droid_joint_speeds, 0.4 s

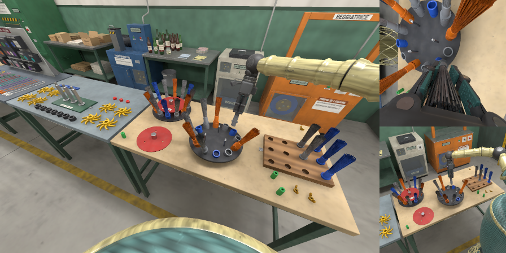R joints 110 25 67 78 127 87 -30, 814 -58 192, -27 10 -96, 93 -23 -29, 26. Torso joints 622. Base. Camera 131 23 628, 72 21 -67, 28 -96 0

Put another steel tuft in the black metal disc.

[-0.06, -0.18, 0.03, -0.21, 0.04, 0.04, -0.02, 1.00, 0.000, 0.000, 0.000, 0.000]
